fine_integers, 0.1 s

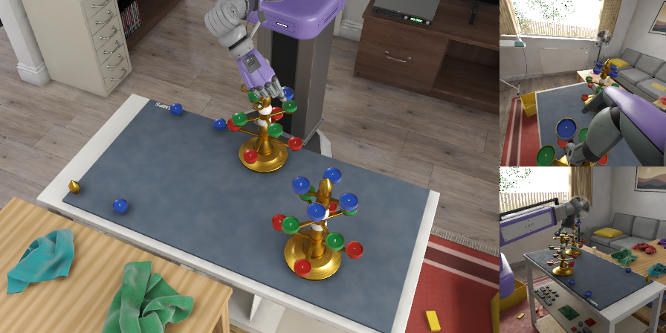R 535 304 305, -40 29 -87, 61 79 -2, 37, tips 15 7 122, 15 83 123, 6 35 83, -9 30 75, -18 31 67. Base. Camera 1427 774 1163, -56 -35 -76, -53 85 0
53457,30399,30485,-8564,-24972,-2007,3656,1503,733,12211,1513,8271,12302,617,3508,8311,-859,3047,7517,-1829,3111,6672,0,0,0

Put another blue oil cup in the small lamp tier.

58593,27879,31593,-10000,-24924,-2150,3816,1504,680,12201,1508,8552,12223,625,3606,8598,-859,3143,7737,-1730,3211,7017,-6,1,1
